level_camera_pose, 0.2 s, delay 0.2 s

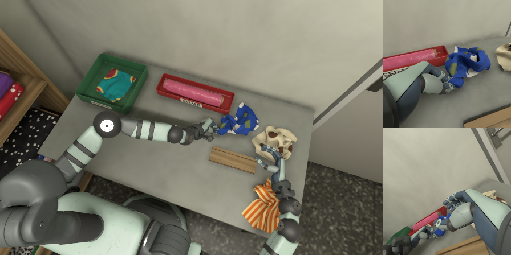R 247 790 254, -77 1 64, 64 1 77, 39, tips 12 14 105, 18 66 105, 3 66 106, -10 65 102. L 107 931 402, 64 77 -10, -17 1 -99, 0, tips 11 -34 105, 17 -42 105, 4 -41 105, -11 -39 102. Base. Camera 957, -1 91 41, 100 1 0
R562697313423501564564501577039t500500500i500500500m500500500r500500500 L527733351564577490483501401000t500500500i500500500m500500500r500500500 B500500500

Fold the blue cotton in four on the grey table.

Rt500501500 L525720351561578488476504403000t504479492i499513494m500506497
